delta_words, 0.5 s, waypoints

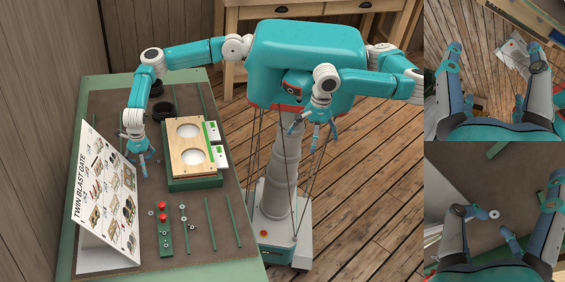R -252 1099 1111, 0 100 1, 94 -1 34, 29, tips 0 -21 111, 96 0 108, 0 21 111, -92 0 112. L 341 841 983, 0 100 0, -99 0 16, 126, tips 0 73 123, 73 0 123, 0 -73 123, -73 0 123. Base. Camera 1135, 1 67 75, 100 -2 0

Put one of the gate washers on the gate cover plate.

R right 1 down 24 near 1 tipaway 0 close 1t500500500i500500500m500500500r496500496 L right 0 B500500500
